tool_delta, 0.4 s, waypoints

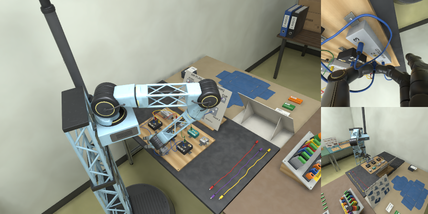R -169 1307 1133, -10 73 67, -99 0 -15, 5, tips 0 -15 159, 30 94 177, 0 13 161, -30 94 177. Camera 1393, -7 66 75, 99 11 0

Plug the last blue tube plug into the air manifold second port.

R509500505500500500495t500508495i500499500m500488493r500499500
